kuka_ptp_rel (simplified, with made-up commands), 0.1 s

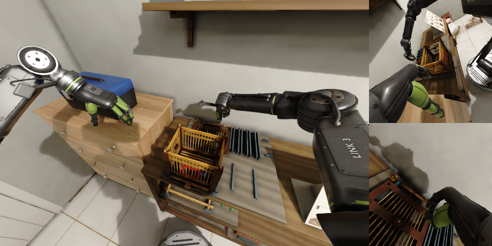R joints 100 30 -121 73 65 -59 76, 648 -254 943, -4 -12 -99, 94 -35 1, 10, tips 16 36 122, 23 61 125, 6 61 124, -10 40 63, -21 39 57. L joints 80 52 -51 92 113 -96 -44, 452 226 1135, 0 0 -100, -1 100 0, 96, tips 15 12 123, 21 -106 124, 4 -106 125, -13 -107 122, -28 -104 102. Torso joints 449. Base. Camera 108 -5 1425, 74 -5 -67, -7 -100 0

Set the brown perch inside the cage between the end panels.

R: PTP_REL {A1 -2.00, A2 -1.14, A3 -0.12, A4 -4.72, A5 0.76, A6 2.33, A7 -2.08}
R: GRIP(21.8)
L: PTP_REL {A1 -0.15, A2 0.05, A3 -0.02, A4 0.10, A5 -0.05, A6 0.12, A7 -0.06}
SET_torso({t1 1.1})
